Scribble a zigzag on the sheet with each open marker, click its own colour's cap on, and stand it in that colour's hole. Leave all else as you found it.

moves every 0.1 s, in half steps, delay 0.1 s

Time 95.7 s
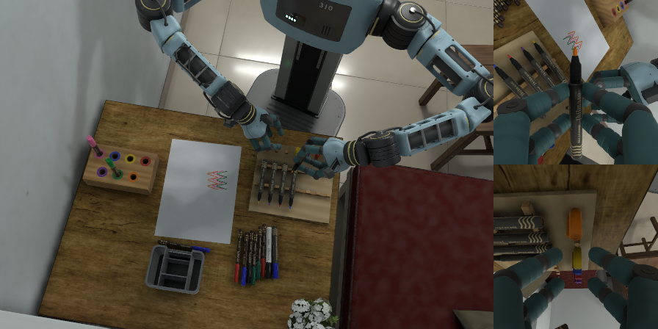C568 R529785389558581489519500598025t518479630i519521631m481521631r481479631e449730454 L546765366428567516455436563007t519511630i519488630m481489630r481512630e653728392

hold
R499498503
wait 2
R499508503
R501518502
R501532502e505508494
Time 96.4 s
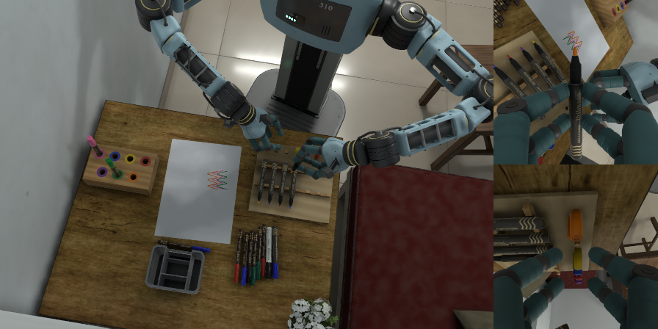C568 R529785389558581489519500598025t518479630i519521631m481521631r481479631e449730454 L545765366428567516455436563007t519511630i519488630m481489630r481512630e653728392

R501538502e508512491
R499534503
R499524503
R499512503
hold
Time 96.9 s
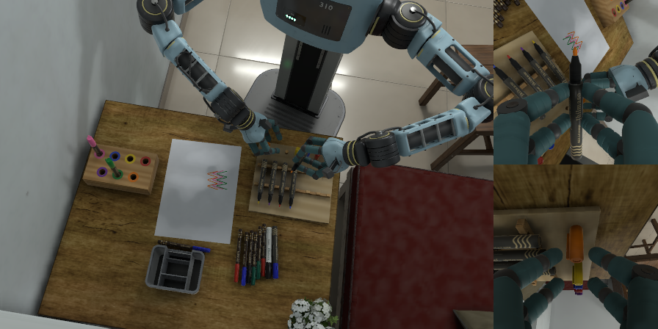C568 R529792389558581489519500598025t518479630i519521631m481521631r481479631e450732453 L545765366428567516455436563007t519511630i519488630m481489630r481512630e653728392

hold
R501500502
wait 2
Rt500504501i500495500m500495500r500505500
hold
Rt500504500i500495500m500495500r500505500
Rt500505500i500495500m500495500r500505500
